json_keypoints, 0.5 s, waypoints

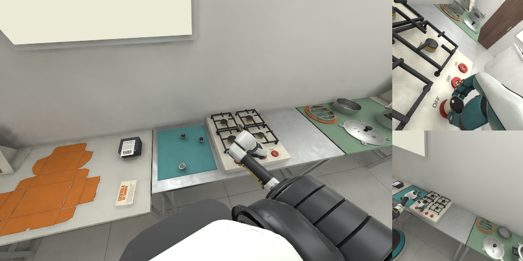R 268 -498 100, 0 -2 -100, -26 -97 2, 26, tips 15 25 124, 24 67 125, 6 66 125, -10 43 56, -22 42 51. Base. Head -26 49. Camera 60 -39 760, 59 -28 -75, -44 -90 0
{"arm": {"points": [267.5, -496.0, 220.2, 273.6, -475.8, 99.8, 261.7, -520.7, 100.6], "thumb": [15.3, 25.0, 124.4], "index": [23.9, 66.5, 125.4], "middle": [6.0, 66.5, 125.1], "ring": [-10.0, 43.1, 55.9], "little": [-21.9, 41.8, 50.5]}, "base": [0.0, 0.0, 0.000], "head": [-0.451, 0.851]}

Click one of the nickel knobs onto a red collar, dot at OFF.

{"arm": {"points": [267.4, -495.1, 210.6, 271.7, -482.1, 90.4, 263.6, -512.8, 90.9], "thumb": [17.4, 46.6, 118.3], "index": [21.8, 55.3, 122.3], "middle": [6.2, 56.1, 121.3], "ring": [-10.4, 42.5, 56.1], "little": [-21.3, 41.4, 50.8]}}
